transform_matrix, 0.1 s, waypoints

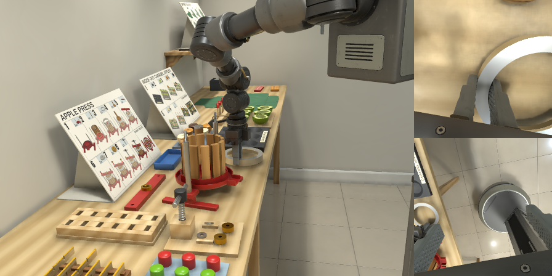R 420 -239 443, 0 0 -100, -70 -71 0, 110. L 534 138 26, 0 1 -100, 53 -85 -1, 17. Base. Camera -499 947 511, 80 -53 -29, -56 -82 -5
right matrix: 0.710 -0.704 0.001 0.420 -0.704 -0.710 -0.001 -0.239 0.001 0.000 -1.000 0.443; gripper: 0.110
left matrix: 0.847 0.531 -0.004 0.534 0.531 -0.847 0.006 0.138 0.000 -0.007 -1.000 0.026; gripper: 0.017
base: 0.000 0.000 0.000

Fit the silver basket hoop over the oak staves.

right matrix: 0.710 -0.704 0.001 0.420 -0.704 -0.710 -0.001 -0.239 0.001 0.000 -1.000 0.444
left matrix: 0.847 0.532 -0.003 0.531 0.532 -0.847 -0.004 0.145 -0.005 0.002 -1.000 0.123; gripper: 0.000
